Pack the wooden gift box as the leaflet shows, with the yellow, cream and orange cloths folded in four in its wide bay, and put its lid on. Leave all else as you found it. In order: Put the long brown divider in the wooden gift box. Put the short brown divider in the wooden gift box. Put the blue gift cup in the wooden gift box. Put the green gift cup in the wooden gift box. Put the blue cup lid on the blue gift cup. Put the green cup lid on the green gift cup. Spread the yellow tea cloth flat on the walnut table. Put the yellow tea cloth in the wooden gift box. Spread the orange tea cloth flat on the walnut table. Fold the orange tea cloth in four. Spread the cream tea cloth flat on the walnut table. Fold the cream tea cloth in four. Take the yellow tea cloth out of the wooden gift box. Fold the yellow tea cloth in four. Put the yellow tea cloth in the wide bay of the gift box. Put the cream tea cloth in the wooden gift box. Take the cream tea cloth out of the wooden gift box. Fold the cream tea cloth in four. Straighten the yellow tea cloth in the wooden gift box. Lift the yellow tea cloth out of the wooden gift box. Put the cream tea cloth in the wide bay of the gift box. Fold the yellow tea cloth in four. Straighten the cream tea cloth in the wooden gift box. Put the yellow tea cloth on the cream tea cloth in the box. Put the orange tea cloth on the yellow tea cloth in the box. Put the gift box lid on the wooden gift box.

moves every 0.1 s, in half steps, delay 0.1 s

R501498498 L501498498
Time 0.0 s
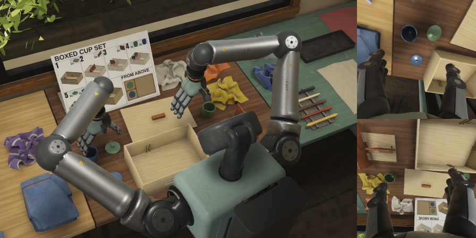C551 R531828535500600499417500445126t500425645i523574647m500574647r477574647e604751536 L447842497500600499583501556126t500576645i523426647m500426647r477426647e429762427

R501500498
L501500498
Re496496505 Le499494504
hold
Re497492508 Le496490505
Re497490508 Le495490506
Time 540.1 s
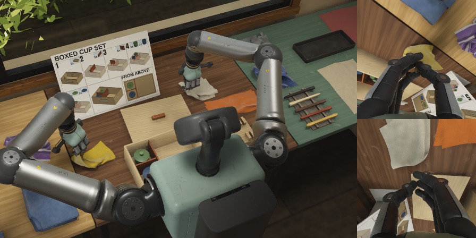C551 R529860589494599512543514411000t500493645i523502646m500507648r477502646e593770540 L426851493509599509417503556000t500508646i523504644m500491649r477504645e400762416

L522498507 B500511500
L519498508 B500510500
L516498505 B500509500
L518498506 B500508500
L518498506 B500508500
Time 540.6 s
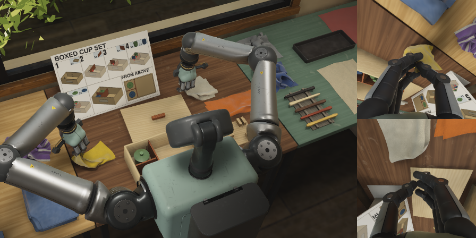C551 R524860587494599512543514411000t500493645i523502646m500507648r477502646e588770538 L426851493509599509417503556000t500508646i523504644m500491649r477504645e396761418

L515498504 B500507500
L513498503e507490513 B500507500
L512498504 B500506500
L512498504 B500506500
L510498503 B500505500
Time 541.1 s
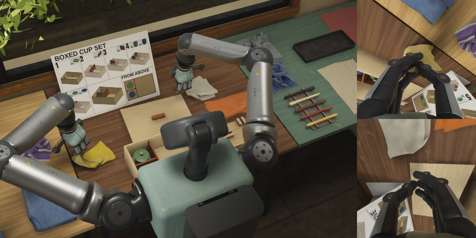C551 R521860585494599512543514411000t500493645i523502646m500507648r477502646e584770536 L426851493509599509417503556000t500508646i523504644m500491649r477504645e394760418

L509498502 B500504500
L507498501 B500503500
L507498501 B500503500
L507498501 B500502500
B500502500
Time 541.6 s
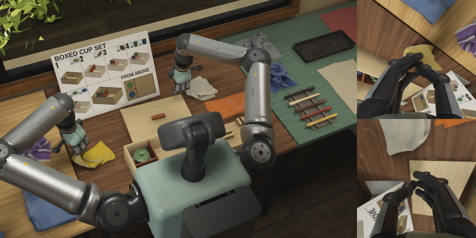C551 R519861585494599512543514411000t500493645i523502646m500507648r477502646e583770535 L426851493509599509417503556000t500508646i523504644m500491649r477504645e393759419

hold
L503498500
hold
hold
hold
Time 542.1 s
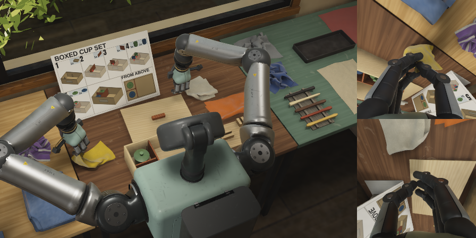C551 R519861584494599512543514411000t500493645i523502646m500507648r477502646e583770535 L426851493509599509417503556000t500508646i523504644m500491649r477504645e393759419

hold
hold
hold
hold
hold
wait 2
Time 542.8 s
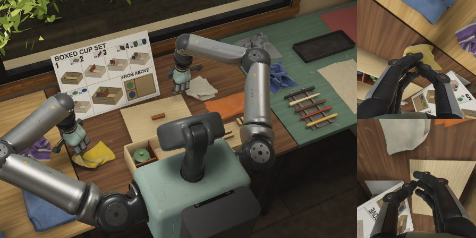C551 R519861584494599512543514411000t500493645i523502646m500507648r477502646e583770535 L426851493509599509417503556000t500508646i523504644m500491649r477504645e393759419

hold
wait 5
R495498491
R488498483
R479496475
R472496468
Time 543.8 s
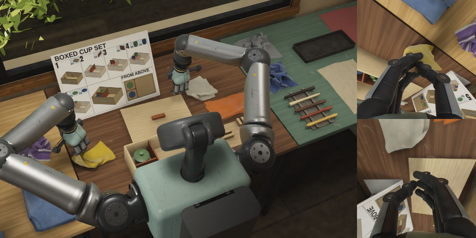C551 R518860583494599512543514411000t500493645i523502646m500507648r477502646e582770535 L426851493509599509417503556000t500508646i523504644m500491649r477504645e393759419

R464496459
R459494452
R454494448
R454494448
R453494450
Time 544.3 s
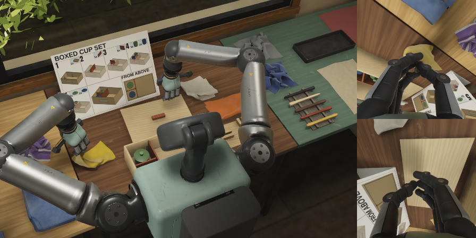C551 R506859571494599513543514411000t500493645i523502646m500507648r477502646e575769535 L426851493509599509417503556000t500508646i523504644m500491649r477504645e393759419

R456496450e458482492
R456498450e456474488
R454498451e456486491
R454500451502498501500
R456504453
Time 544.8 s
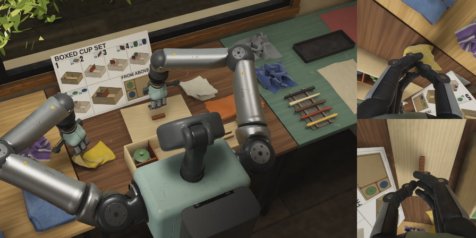C551 R492859557494599513543514411000t500493645i523502646m500507648r477502646e564766533 L426851493509599509417503556000t500508646i523504644m500491649r477504645e393759419

R458508454502496501500
R455512454502496501500
R452516454503496502500
R455518457503494502500
R456520455503494502500
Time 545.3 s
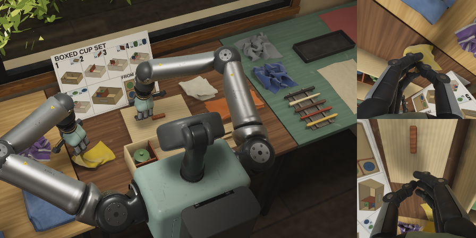C551 R479862545493599515546517413000t500493645i523502646m500507648r477502646e552768531 L426851493509599509417503556000t500508646i523504644m500491649r477504645e393759419

R457520458503494502500
R460516461503494502500
R466514466502496504500
R473512473e470506489
R479510478502496501500
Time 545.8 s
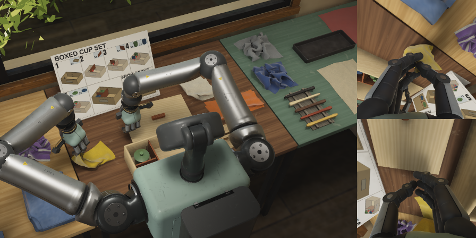C551 R467868535490598517550520416000t500493645i523502646m500507648r477502646e542771528 L426851493509599509417503556000t500508646i523504644m500491649r477504645e393759419

R484506482
R490504487
R497500495
hold
R502498497
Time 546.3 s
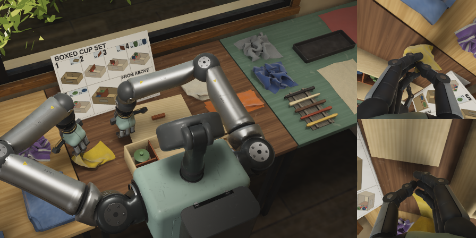C551 R464869532490598517551520417000t500493645i523502646m500507648r477502646e539771527 L426851493509599509417503556000t500508646i523504644m500491649r477504645e393759419

hold
hold
hold
R504498501
hold
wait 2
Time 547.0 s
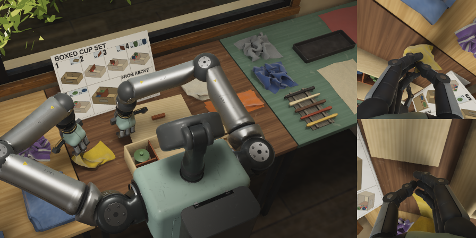C551 R464869532490598517551520417000t500493645i523502646m500507648r477502646e539771527 L426851493509599509417503556000t500508646i523504644m500491649r477504645e393759419

hold
hold
R503500500
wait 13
Rm500496499
hold
Rm500496498
Ri500501500m500496498
hold
hold
Rt500503499
hold
hold
hold
Rt500502499
hold
hold
hold
hold
hold
hold
hold
hold
hold
hold
hold
Rm500497499
hold
hold
hold
hold
hold
hold
hold
hold
hold
hold
hold
R504496501 L504494501
R509496502 L506490502499502502500
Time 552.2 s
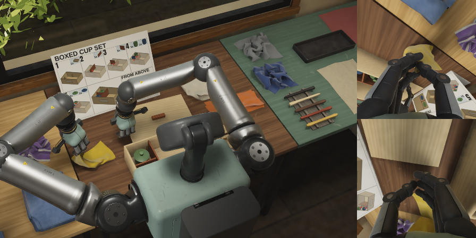C551 R464869532490598517551520417000t500493645i523503646m500507648r477502646e539771527 L426850493509599509417503556000t500508646i523504644m500491649r477504645e393759419

R510496503 L506484505499506502500
R512496504 L508480506500506503500
R515494507 L509476507500508503500
R518494506 L511474509499508502500
R519494508 L511472509499508502500
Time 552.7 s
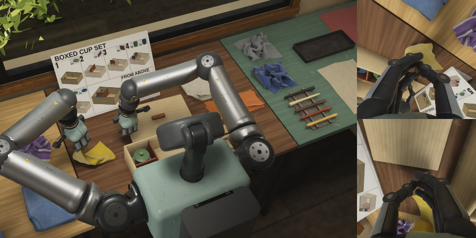C551 R467869533489598517551520417000t500493645i523503646m500507648r477502646e542771528 L428846494508599508421502561000t500508646i523504644m500491649r477504645e394757421

R518494509 L511472509499510504500
R518494509 L513472510499510504500
R519494508 L511472511499508502500
R519494508 L514474511499508502500
R518494506 L514474511499508502500
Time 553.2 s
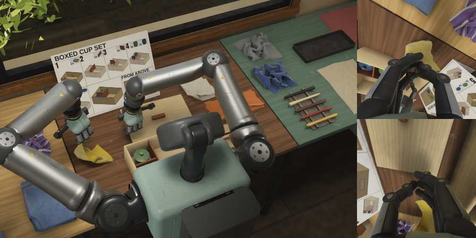C551 R472867536489598517551520417000t500493645i523503646m500507648r477502646e547770530 L430838498506600506426501568000t500508646i523504644m500491649r477504645e399751425

R518496506 L514474511498510503500
R518494509 L514476511499508504500
R518494509 L517476514500508503500
R518494506 L517476514499508502500
R518494506502500501500 L517478514499508502500e524480521
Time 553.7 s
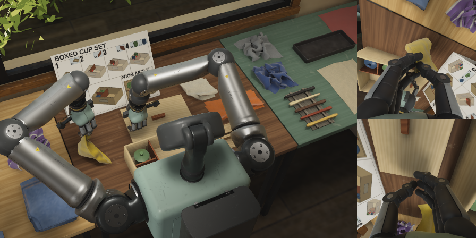C551 R476866538489598517551520417000t500493645i523503646m500507648r477502646e552769531 L434832502505600504432500574000t500508646i523504644m500491649r477504645e403747430

R519494508 L517480514499508502500
R519494508 L519480515499508502500
R517494508 L520480516499508502500
R517494508 L519482515499506504500
R519494508 L520482516499506504500
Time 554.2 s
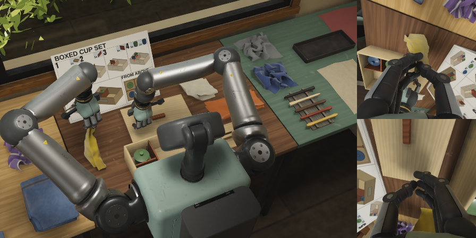C551 R480865541489598518551521417000t500493645i523503646m500507648r477502646e557768532 L438827506503600503438500578000t500508646i523504644m500491649r477504645e409742435

R519494508 L520482516499508502500
R518496506 L520482516499508502500
R517496508 L522482515499508502500e534480519
R517494508 L522482515499508502500e542472515
R516494505e510492500 L517482514499506502500e534478514
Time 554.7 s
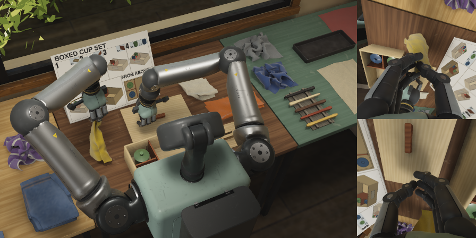C551 R485864543489598518551521417000t500493645i523503646m500507648r477502646e562768533 L444822511501600501444500583000t500508646i523504644m500491649r477504645e417737439

R515494504 L516484512499504502500
R512496504 L513488510499504502500
R509496505 L511492506500504500500
R506496502 L508492503502502501500
R504496501 L506494502502502501500
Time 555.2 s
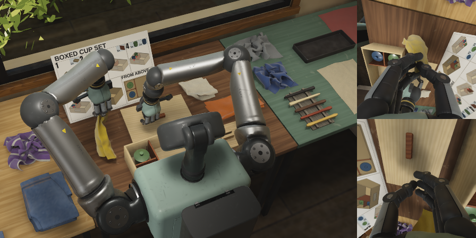C551 R488863545489598518551521417000t500493645i523503646m500507648r477502646e564766533 L447819514500600500447500585000t500508646i523504644m500491649r477504645e422735442

L504496501500502500500
hold
hold
hold
hold
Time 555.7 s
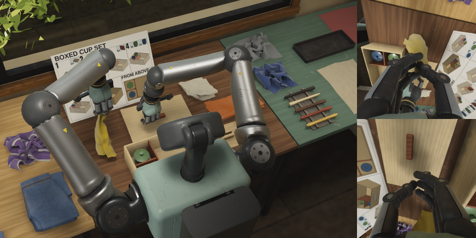C551 R488863545489598518551521417000t500493645i523503646m500507648r477502646e564766533 L447819514500600500447500585000t500508646i523504644m500491649r477504645e422734443

hold
L500500497
hold
R501500496
hold
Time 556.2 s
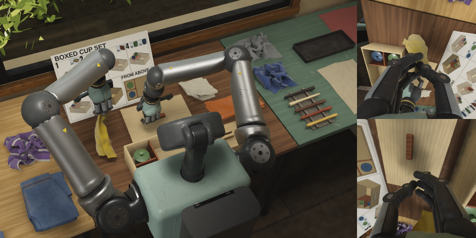C551 R488863545489598518551521417000t500493645i523503646m500507648r477502646e564766533 L447819514500600500447500585000t500508646i523504644m500491649r477504645e422735442

R501498498
hold
hold
hold
hold
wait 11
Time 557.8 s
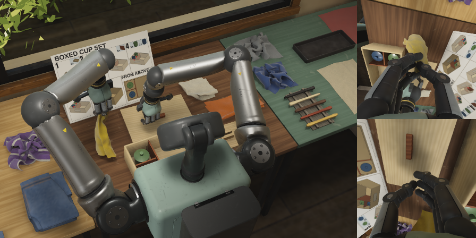C551 R488863545489598518551521417000t500493645i523503646m500507648r477502646e564766533 L447819514500600500447500585000t500508646i523504644m500491649r477504645e422735442

Rm500496499
hold
Rm500496498
hold
hold
Ri500499500
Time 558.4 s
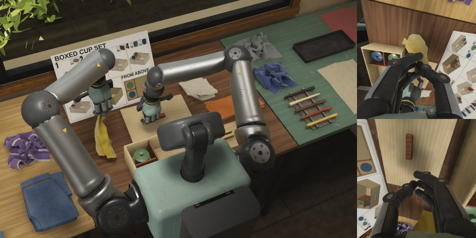C551 R488863545489598518551521417000t500493645i523503646m500507648r477502646e564766533 L447819514500600500447500585000t500508646i523504644m500491649r477504645e422735442

Rt500503499
hold
hold
Rt500502499
hold
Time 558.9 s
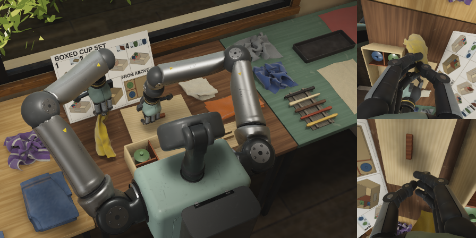C551 R488863545489598518551521417000t500493645i523502646m500507648r477502646e564766533 L447819514500600500447500585000t500508646i523504644m500491649r477504645e422735442

hold
hold
hold
hold
hold
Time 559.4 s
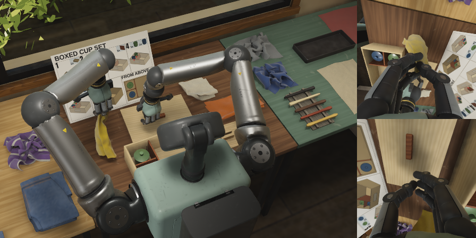C551 R488863545489598518551521417000t500493645i523502646m500507648r477502646e564766533 L447819514500600500447500585000t500508646i523504644m500491649r477504645e422735442

hold
hold
hold
hold
hold
hold
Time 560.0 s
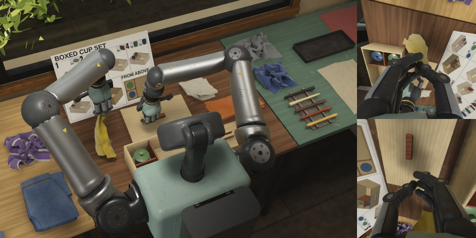C551 R488863545489598518551521417000t500493645i523502646m500507648r477502646e564766533 L447819514500600500447500585000t500508646i523504644m500491649r477504645e422735442

Rm500497499
hold
hold
hold
hold
hold
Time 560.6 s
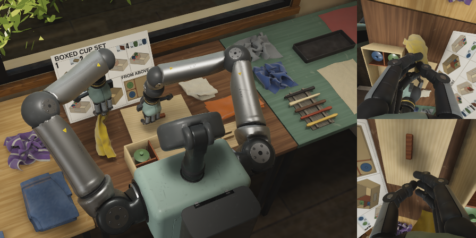C551 R488863545489598518551521417000t500493645i523502646m500508648r477502646e564766533 L447819514500600500447500585000t500508646i523504644m500491649r477504645e422735442

hold
hold
hold
hold
hold
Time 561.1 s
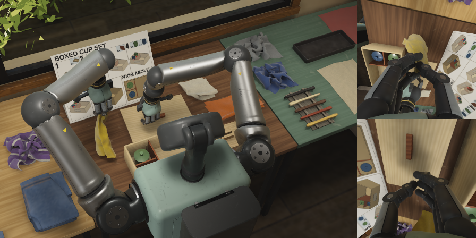C551 R488863545489598518551521417000t500493645i523502646m500508648r477502646e564766533 L447819514500600500447500585000t500508646i523504644m500491649r477504645e422735442

hold
hold
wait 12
L501498498500502500500
L501498498500504500500
L501498498500508500500
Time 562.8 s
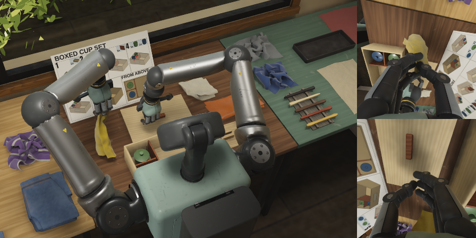C551 R488863545489598518551521417000t500493645i523502646m500508648r477502646e564766533 L447819514500600500449500586000t500508646i523504644m500491649r477504645e422734442

L501498498500510500500
L502498501500512500500
L502498501502514501500
L502498501502514501500
L502498501500514500500
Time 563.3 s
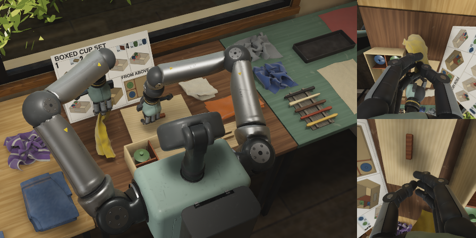C551 R488863545489598518551521417000t500493645i523502646m500508648r477502646e564766533 L447819515500600500459500591000t500508646i523504644m500491649r477504645e423734443

L502498501500516500500
L502498501500516500500
Rm500496499 L502498501500514500500
L502500501500514500500
L502500501500516500500
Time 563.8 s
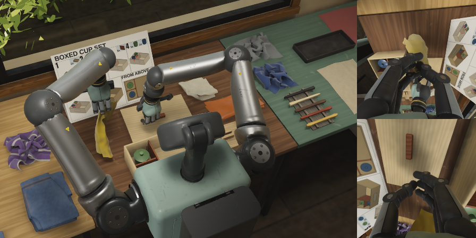C551 R488863545489598518551521417000t500493645i523502646m500508648r477502646e564766533 L447819516500600500471500596000t500508645i523504644m500491649r477504645e424734443

L500498500500516500500
L500498500502514501500
L503498500502514501500
L503498500500514500500
L502498501500516500500
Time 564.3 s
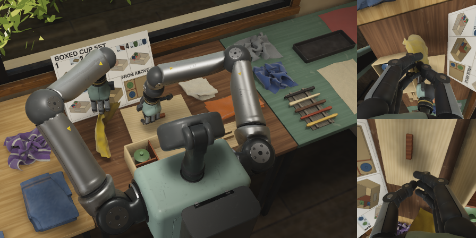C551 R488863545489598518551521417000t500493645i523502646m500507648r477502646e564766533 L447819516500600500487500599000t500508645i523504644m500491649r477504645e425733443

L502498501500516500500
L502498501500514500500
L502498501500514500500
L502498501502516501500
L502498501502516501500
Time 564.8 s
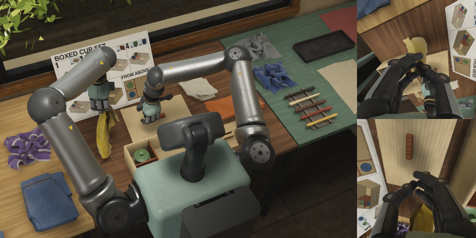C551 R488863545489598518551521417000t500493645i523502646m500507648r477502646e564766533 L447819517500600500502500600000t500508645i523504644m500491649r477504645e427732444

L502498501500514500500
L502498501500514500500
L502500501500514500500
L500500500500516500500
L500498500500516500500
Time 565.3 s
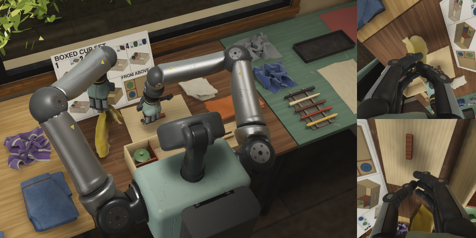C551 R488863545489598518551521417000t500493645i523502646m500507648r477502646e564766533 L447819518500600500516500599000t500508645i523504644m500491649r477504645e428732444

L502498501500514500500
L502498501500514500500
L502498501500516500500
L502498501502514501500
L501500498502508501500
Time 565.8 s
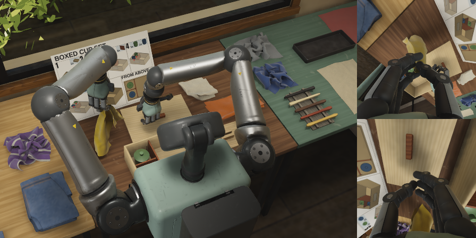C551 R488863545489598518551521417000t500493645i523502646m500507648r477502646e564766533 L447819519500600500529500596000t500508645i523504644m500491649r477504645e429731445

hold
L501498498
hold
hold
hold
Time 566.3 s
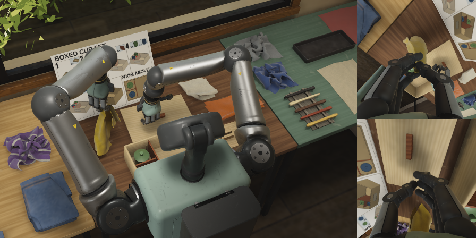C551 R488863545489598518551521417000t500493645i523502646m500507648r477502646e564766533 L447819519500600500531500595000t500508645i523504644m500491649r477504645e429731445

hold
L501498498500506500500
L500498500500514500500
L502498501500516500500
L502498501500514500500
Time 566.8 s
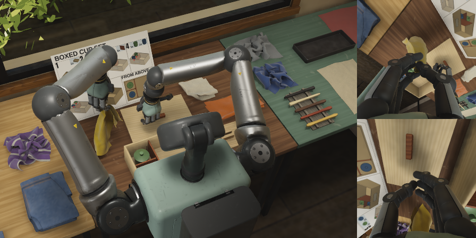C551 R488863545489598518551521417000t500493645i523502646m500507648r477502646e564766533 L447819520500600500539500592000t500508645i523504644m500491649r477504645e430731445

L502498501500514500500
L500498500500514500500e498508509
L500498500500516500500
L500500500500516500500e497510510
L502500501500514500500
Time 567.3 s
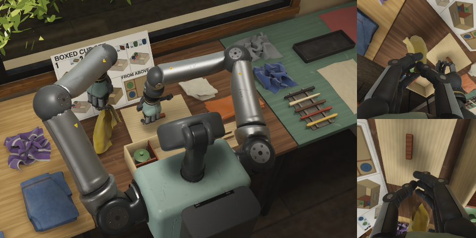C551 R488863545489598518551521417000t500493645i523502646m500507648r477502646e564766533 L447819520500600500550500587000t500508645i523504644m500491649r477504645e430731446

L502498501500514500500
L502498501502516501500
L502498501502516501500
L502498501500514500500
L502498501500514500500
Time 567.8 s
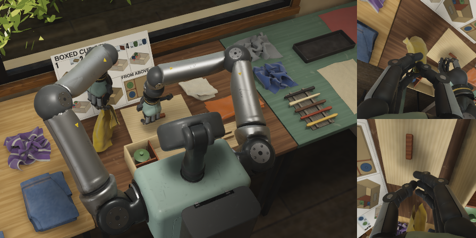C551 R488863545489598518551521417000t500493645i523502646m500507648r477502646e564766533 L447819521500600500563500578000t500507645i523504644m500491649r477504645e431731446

L502498501500516500500
L500498500500514500500e497508510
L500498500500514500500
L500500500500514500500e497510510
L502498501502516501500
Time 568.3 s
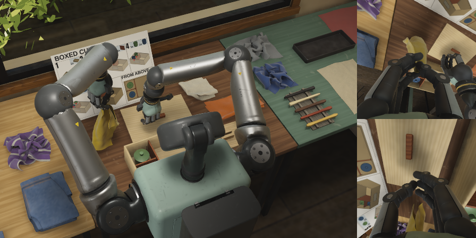C551 R488863545489598518551521417000t500493645i523502646m500507648r477502646e564766533 L447819522500600500573500568000t500507645i523504644m500491649r477504645e430732448

L502498501500516500500
L503498500500516500500
L503500500500514500500
L502498501500514500500
L502498501500516500500
